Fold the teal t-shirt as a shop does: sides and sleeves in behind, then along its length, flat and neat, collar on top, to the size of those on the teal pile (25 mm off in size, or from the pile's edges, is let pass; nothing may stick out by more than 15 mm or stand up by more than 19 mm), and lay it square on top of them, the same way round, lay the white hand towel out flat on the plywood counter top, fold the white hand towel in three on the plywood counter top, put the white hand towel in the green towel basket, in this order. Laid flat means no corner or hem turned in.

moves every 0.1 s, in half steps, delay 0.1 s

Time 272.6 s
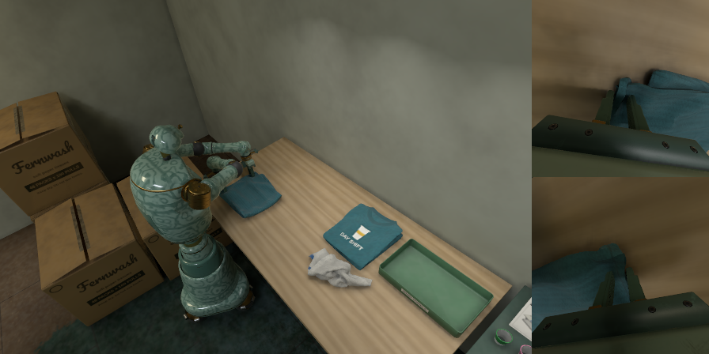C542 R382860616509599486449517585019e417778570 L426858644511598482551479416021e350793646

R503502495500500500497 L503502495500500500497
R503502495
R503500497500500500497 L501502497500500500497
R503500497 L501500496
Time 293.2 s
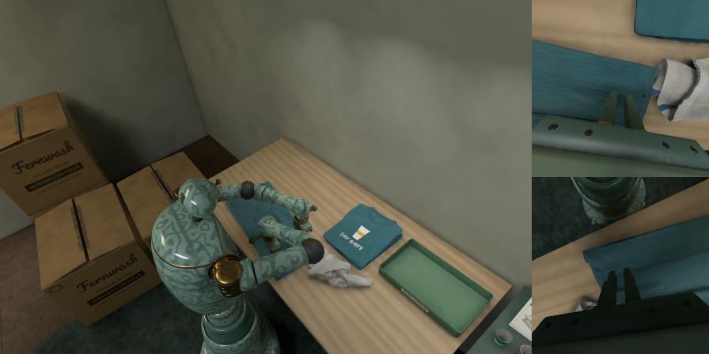C542 R459834475500600500456500590013e503757425 L499834500500600500544500410014e434778535

hold
hold
R501500497
R500500500500500500540 L494500506500498500540
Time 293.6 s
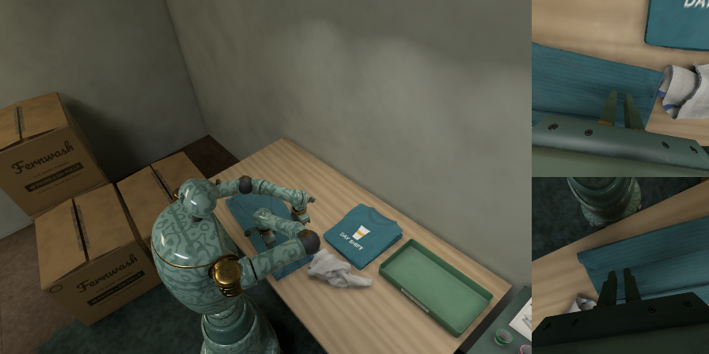C542 R457831478500600500456500590013e502756427 L498831503500600500544500410014e434778537

R503504497500500500540 L472504538500498500540
R508508493500500500540 L448510568500498500540
R510512493500498500534 L434514577498498501531
R510514491 L430514572
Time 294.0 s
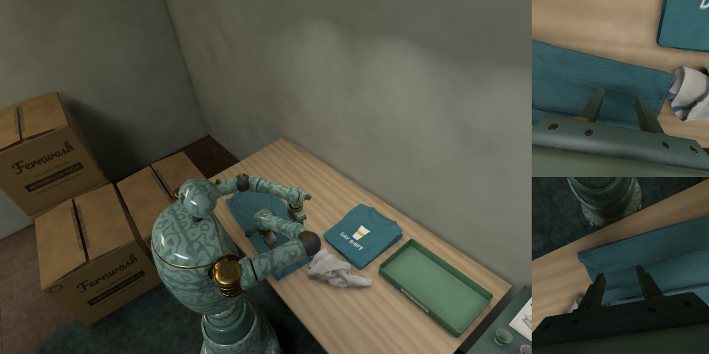C542 R458832477500600500456500590070e503758425 L491832514500600500545500411071e424780549

R510514491 L433514561
R510516493500498500500 L436516549500498500500
R509518495 L442518535
R507520496 L444520523501498502500
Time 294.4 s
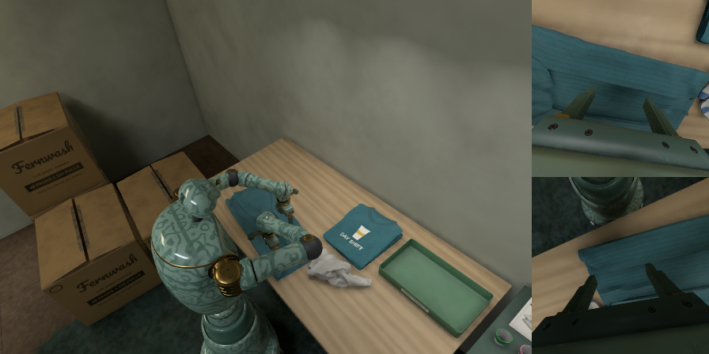C542 R460836476500600500455500589085e504761422 L476836526501600500546499411085e410782560

R507520496 L446522508
R508522498 L446524494
R506526500 L437524480
R506530500 L427528472
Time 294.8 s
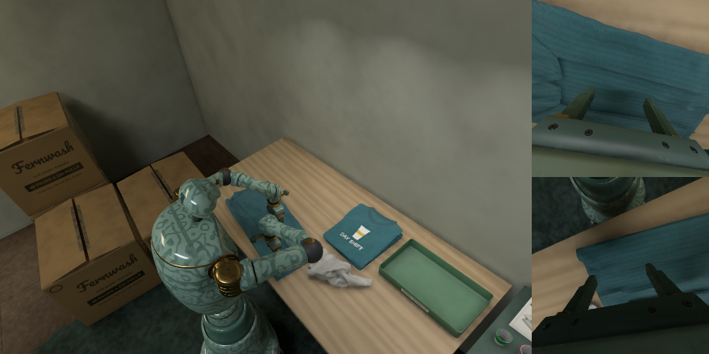C542 R462841475500600500455500589085e504764421 L464841527500600500547500411085e400785564

R506532500 L421530468
R506532500 L425530467
R504532501 L434530470
R504532501 L448530474
